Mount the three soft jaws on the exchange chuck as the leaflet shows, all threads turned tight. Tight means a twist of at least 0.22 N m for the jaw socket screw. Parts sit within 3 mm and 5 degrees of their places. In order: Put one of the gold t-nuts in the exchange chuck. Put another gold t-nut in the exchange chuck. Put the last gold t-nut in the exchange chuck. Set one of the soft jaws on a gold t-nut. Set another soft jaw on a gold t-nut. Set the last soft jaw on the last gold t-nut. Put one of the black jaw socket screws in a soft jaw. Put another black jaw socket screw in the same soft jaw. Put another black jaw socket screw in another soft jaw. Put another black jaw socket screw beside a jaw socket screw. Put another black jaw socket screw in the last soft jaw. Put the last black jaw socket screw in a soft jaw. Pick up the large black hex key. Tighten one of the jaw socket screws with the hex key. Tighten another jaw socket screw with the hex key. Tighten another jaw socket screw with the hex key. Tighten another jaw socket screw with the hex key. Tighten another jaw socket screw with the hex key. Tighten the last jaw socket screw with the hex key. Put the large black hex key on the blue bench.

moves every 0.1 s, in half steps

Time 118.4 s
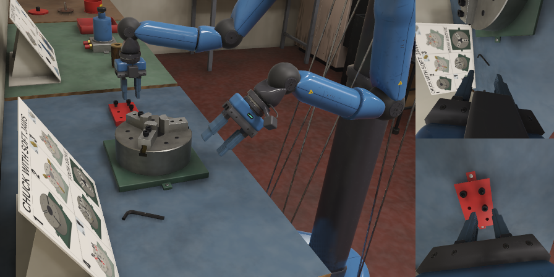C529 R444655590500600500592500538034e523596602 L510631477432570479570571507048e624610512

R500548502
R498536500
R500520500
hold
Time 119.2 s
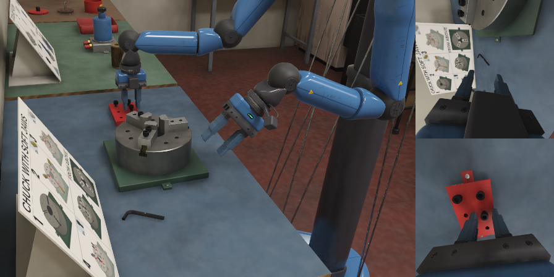C529 R444663591500600500592500539034e523596602 L510631476432570479570571507048e624610512

hold
hold
hold
hold
R500494500
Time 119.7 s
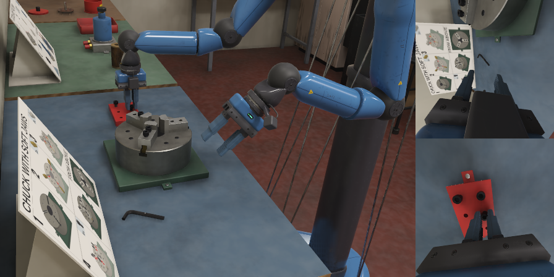C529 R444663591500600500592500539015e523596602 L510631476432570479570571507048e624610512

R500474500
R501450494
R506436469500494500500
R513432440500486500500
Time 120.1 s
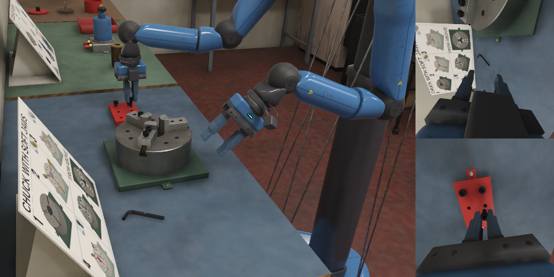C529 R445654588500600500591501541015e524596601 L510631477432570479570571507048e624610512

R520438417500480500500
R522442401500476498500
R521444395500474498500
R521442395500474500500
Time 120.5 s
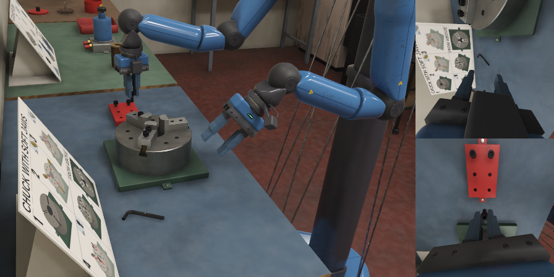C529 R449641567500600500583500556015e524595592 L510631476432570479570571507048e624610512

R522442397500474500500
R522446397500474498500
R521452395498474498500
R522464397498476500500
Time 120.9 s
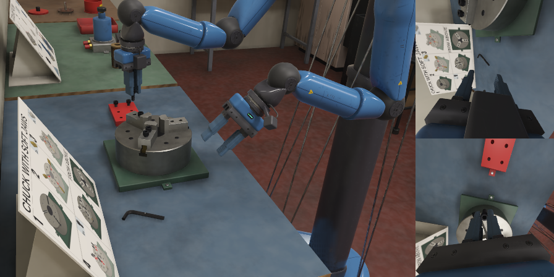C529 R454629544500600500570500571015e522590581 L510631477432570479570571507048e624610512

R517492425500482500500
R509518457500490500500
R503522477498494500500
R503514490
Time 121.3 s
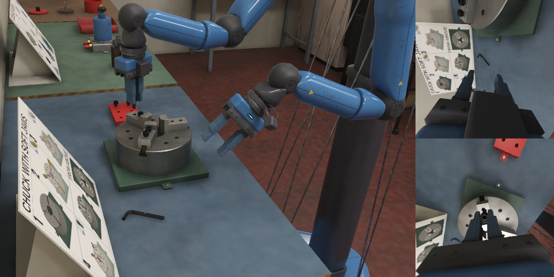C529 R456630532500600500563500578015e522587575 L510631476432570479570571507048e624610512

R501506496
hold
hold
hold
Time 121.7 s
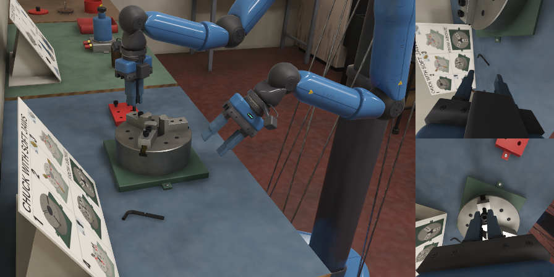C529 R456631531500600499562500578015e522587575 L510631477432570479570571507048e624610512

R500500500
hold
hold
R500506500500498500500
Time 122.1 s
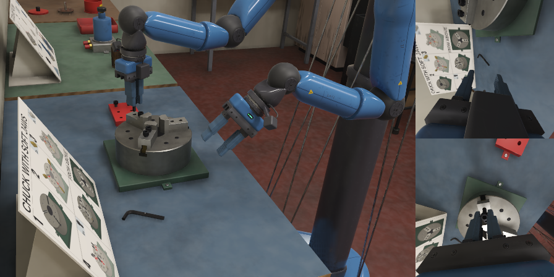C529 R456631531500600499562500578015e522587575 L510631477432570479570571507048e624610512

R500512500
R500512500
R500510500
R500506500
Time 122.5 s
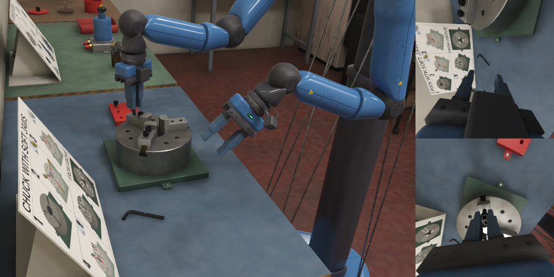C529 R456634531500600500562500579015e522587575 L510631476432570479570571507048e624610512

hold
hold
R500508500
R500516500
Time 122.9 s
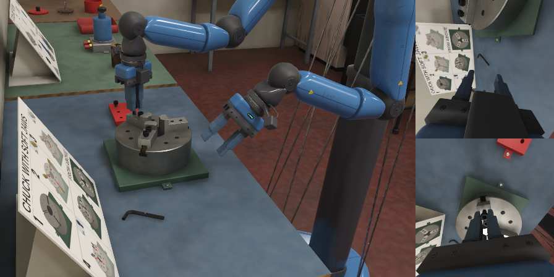C529 R456635531500600500562500579015e522587575 L510631476432570479570571507048e624610512

R500518500
R500516500
R500510500
hold
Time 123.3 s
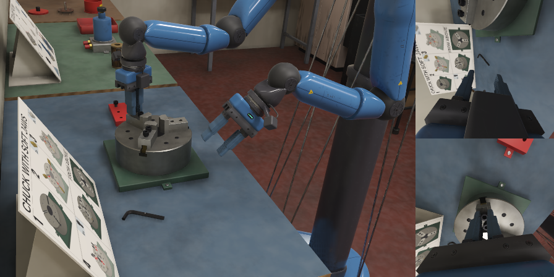C529 R456638531500600500562500579015e523588575 L510631476432570479570571507048e624610512

hold
R500502500500500500519
hold
hold
R500500500
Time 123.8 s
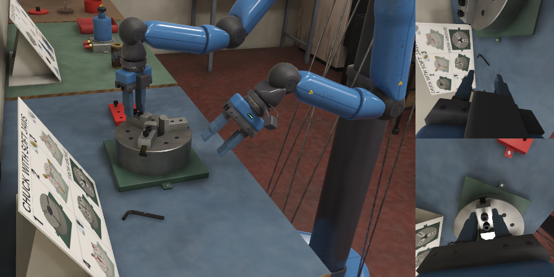C529 R456638531500600500562500579034e523588575 L510631476432570479570571507048e624610512

hold
hold
R500486502
R499462504
R489456528505498507500
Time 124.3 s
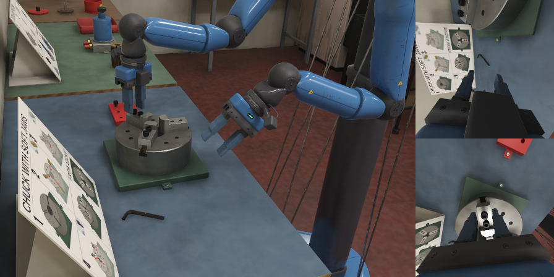C529 R456634531500600500562500579034e522587575 L510631476432570479570571507048e624610512

R476470563510494515500
R465496593513492521500
R458520604513492525500
R459536606513492525500
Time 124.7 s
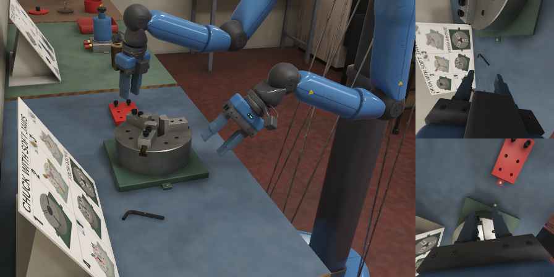C529 R449633549485599507557503582034e526593582 L510631476432570479570571507048e624610512

R459540606515492524500
R459542606517492524500
R458542604517492524500
R458540604517492524500
